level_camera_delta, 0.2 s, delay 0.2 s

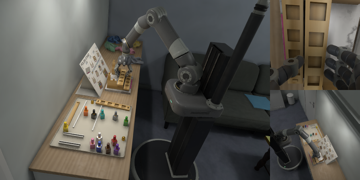R 3 815 1400, -4 100 0, -100 -4 7, 45, tips 0 -35 176, 30 33 178, 0 33 178, -30 33 178. Base. Camera 1687, 8 57 82, 99 -13 0

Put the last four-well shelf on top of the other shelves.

R497428475500480500509t500496500i500503500m500505500r500505500 B500500500
